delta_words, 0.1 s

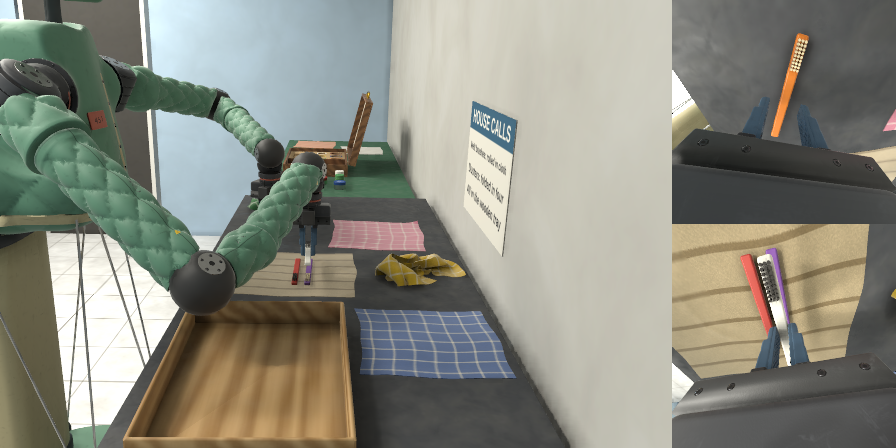R -61 516 1452, 0 100 -6, 100 0 4, 14. L -190 534 1770, 0 100 0, 92 0 -40, 40. Base. Camera 1431, 1 29 96, 100 -2 0

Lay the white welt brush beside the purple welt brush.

R down 8 away 3 cw 1 close 14 L right 0 B500500500
